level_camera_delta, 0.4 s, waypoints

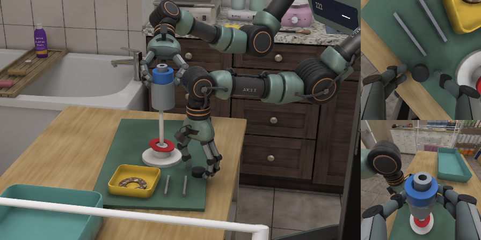R -45 520 1363, 0 51 -86, -100 -6 -3, 50, tips 0 -34 145, 12 32 146, -12 35 146. L 45 725 1270, 1 100 0, -72 1 69, 53, tips 0 35 145, 12 -35 146, -12 -37 146. Base. Camera 757, 0 42 91, 100 0 0

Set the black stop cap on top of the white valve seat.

R500571501500500500485t500533488i500474493m500470492 L499503500500500500484t500496500i500504500m500505500 B500500500
